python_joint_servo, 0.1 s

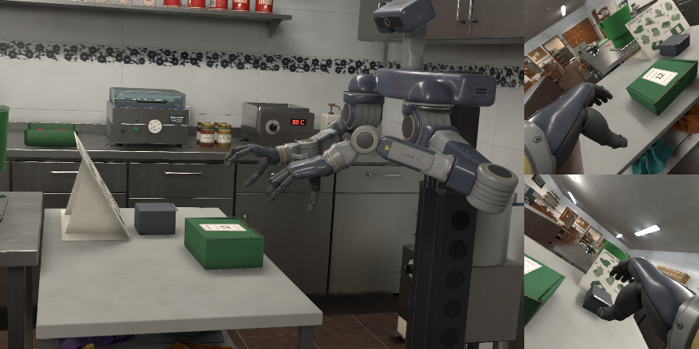R joints 92 68 -123 132 -34 -46 92, 462 -224 193, 70 5 -71, 71 4 70, 70, tips 15 4 125, 21 90 126, 4 89 125, -13 90 121, -27 91 109. L joints 91 70 -85 124 72 -53 16, 437 236 202, 20 -24 -95, -93 27 -26, 85, tips 15 3 125, 21 -97 126, 4 -97 125, -13 -97 121, -27 -97 106. Torso joints 608. Base. Camera 983 1915 544, -26 -95 -16, -96 26 5
right.servo_j([1.606, 1.187, -2.155, 2.311, -0.601, -0.796, 1.611])
right.gripper.move(0.070)
right.move_thumb(0.015, 0.004, 0.125)
right.move_index(0.021, 0.090, 0.126)
right.move_middle(0.004, 0.089, 0.125)
right.move_ring(-0.013, 0.090, 0.121)
right.move_little(-0.027, 0.091, 0.109)
left.servo_j([1.590, 1.216, -1.475, 2.165, 1.259, -0.919, 0.287])
left.gripper.move(0.085)
left.move_thumb(0.015, 0.003, 0.125)
left.move_index(0.021, -0.097, 0.126)
left.move_middle(0.004, -0.097, 0.125)
left.move_ring(-0.013, -0.097, 0.121)
left.move_little(-0.027, -0.097, 0.106)
torso.move(0.608)
base.move(0.000, 0.000, 0.000)

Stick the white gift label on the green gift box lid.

right.servo_j([1.608, 1.186, -2.159, 2.315, -0.604, -0.800, 1.608])
right.move_middle(0.004, 0.088, 0.126)
right.move_ring(-0.013, 0.089, 0.122)
left.servo_j([1.595, 1.217, -1.475, 2.167, 1.263, -0.921, 0.284])
left.move_index(0.021, -0.096, 0.125)
left.move_ring(-0.013, -0.097, 0.122)
left.move_little(-0.027, -0.098, 0.106)
